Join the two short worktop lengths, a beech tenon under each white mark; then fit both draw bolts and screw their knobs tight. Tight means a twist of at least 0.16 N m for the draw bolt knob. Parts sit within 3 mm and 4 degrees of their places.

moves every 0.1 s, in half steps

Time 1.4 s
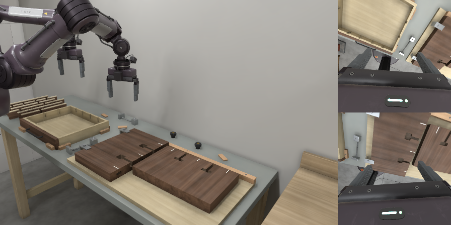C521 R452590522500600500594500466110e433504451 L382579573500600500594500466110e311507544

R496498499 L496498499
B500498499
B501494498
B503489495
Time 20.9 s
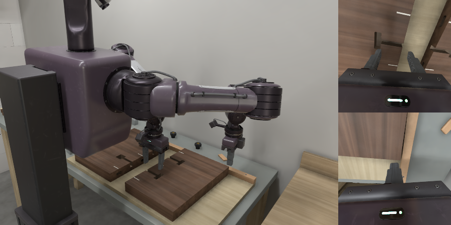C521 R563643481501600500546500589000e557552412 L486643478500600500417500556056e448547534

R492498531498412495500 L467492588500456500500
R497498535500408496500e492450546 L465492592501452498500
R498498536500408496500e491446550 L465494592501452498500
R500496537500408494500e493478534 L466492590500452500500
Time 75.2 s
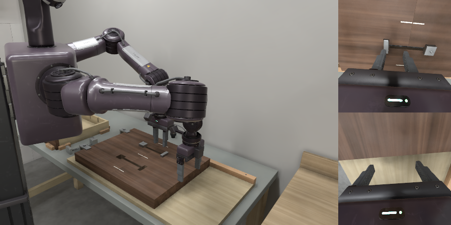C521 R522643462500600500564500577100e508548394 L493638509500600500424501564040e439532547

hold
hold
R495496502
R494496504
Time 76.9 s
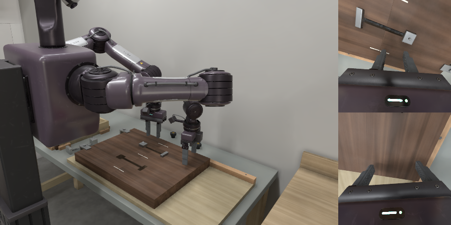C521 R524644495500600500538501593100e529548423 L483638532500600500408500539040e422533552

B511483568
B511484563
B509487554
B507490542
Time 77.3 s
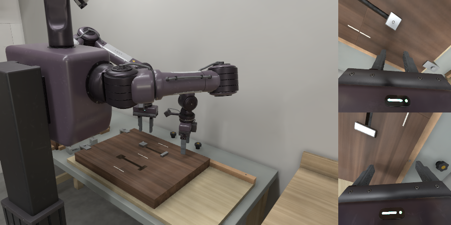C521 R521643513500600499522501598100e539548447 L475638543500600500403500523040e409532552

B504493529
B502496515
hold
hold
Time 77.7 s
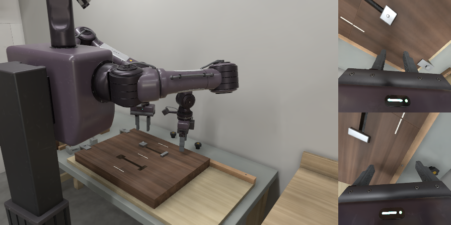C521 R519643519500600499516501599100e541548454 L471638546500600500402501518040e405532552

hold
hold
R499498502500502500460 L494500500500504500506
R507498514500518500460e493490519 L473498502500524500500
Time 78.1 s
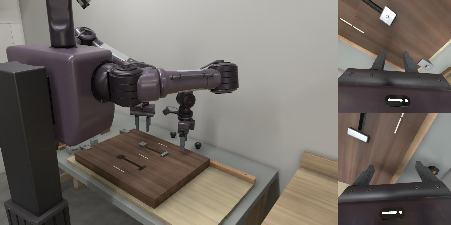C521 R519643519500600500519501598100e541548454 L471638546500600500402500522040e405532552

R519500529500534500460e491488527 L450498506500546500500
R527498541502546501500e487498532 L432500507500564500500
R531500547501556503461 L423500510500574500500
R536502551501560503500 L419500508500578500500
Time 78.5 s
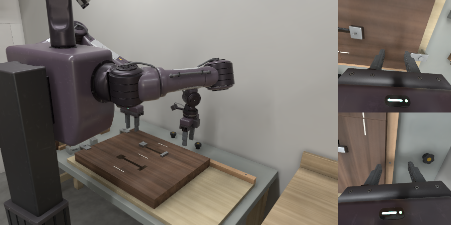C521 R526644529498600500554501584060e539548460 L456638548500600500425500566046e395527554

R536502551502558501500 L419500508500578500500e433496516
R534506548502558501500 L417506508500580500500e425516521
R534510550504560501500 L417512508500580500500e425524520
R533516552504560500500 L419516508500580500500e424532517
